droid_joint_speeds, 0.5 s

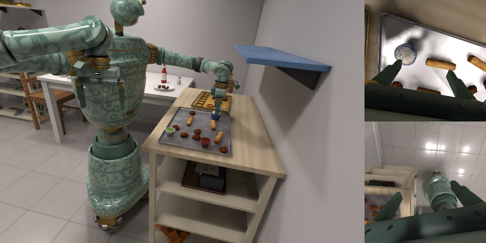R joints 133 77 -98 131 -116 128 -116, 363 -326 220, 0 0 -100, -82 -58 0, 110. L joints 92 37 -76 86 -140 120 27, 575 221 91, -1 1 -100, 36 -93 -1, 101. Torso joints 236. Base. Camera 852 -699 460, -42 80 -44, 86 50 8

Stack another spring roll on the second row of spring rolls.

[0.00, 0.00, 0.00, 0.00, 0.00, 0.00, 0.00, 0.00, -0.12, -0.27, -0.02, -0.21, -0.07, -0.15, 0.15, 0.08, 0.000, 0.000, 0.000, 0.000]
